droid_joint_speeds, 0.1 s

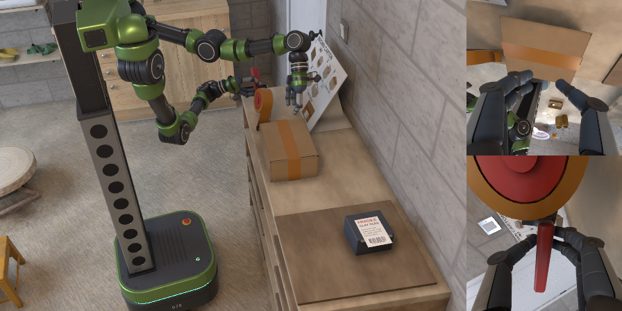R joints -55 14 77 -112 -73 -65, 584 127 138, 96 -7 -28, -24 34 -91, 17, tips 0 -17 145, 12 19 146, -12 15 146. L joints -40 73 33 31 -90 131, 591 -281 269, -12 12 -99, -12 -99 -11, 36, tips 0 27 146, 12 -26 147, -12 -26 147. Torso joints 618. Base. Camera 37 -1640 1193, 18 77 -61, 96 -28 -8

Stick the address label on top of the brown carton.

[0.25, 0.14, 0.35, 1.64, 0.60, -1.54, 0.99, 0.000, 0.000, 0.000, 0.000, 0.000, 0.000, 0.000, 0.000, 0.000, 0.00, 0.00, -0.01, 0.00, 0.00, 0.00, 0.72, 0.000, 0.000, 0.000, 0.000, 0.000, 0.000, 0.000, 0.000, 0.000, 0.000, 0.000, 0.000, 0.00]
